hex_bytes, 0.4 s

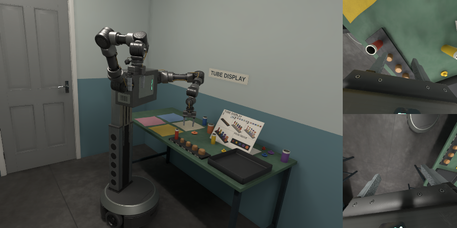R -179 264 1318, 0 100 0, 46 0 89, 110. L 196 675 1908, 0 100 0, 99 0 -15, 66. Base. Camera 1636, 2 30 95, 100 -7 0

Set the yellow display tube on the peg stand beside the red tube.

800800800800800800000885BDC80F7F27F57B466E800800800
